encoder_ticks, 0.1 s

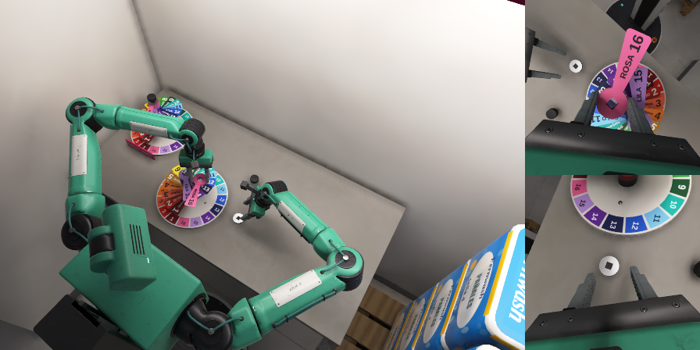R joints 92 31 -104 102 -64 56 -59, 513 -7 69, -24 48 -84, 88 47 1, 58. L joints 110 46 -99 115 -61 85 -79, 461 155 221, -21 -15 -97, -55 83 -1, 48. Torso joints 618. Base. Camera 14 -452 1371, 43 31 -84, 58 -81 -1
3091,2402,863,3209,1322,2686,1378,58,3299,2569,921,3362,1357,3020,1150,48,618,0,0,2048

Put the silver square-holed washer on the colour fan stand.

3082,2377,855,3220,1306,2670,1391,58,3321,2643,916,3371,1365,3059,1132,42,617,0,0,2048
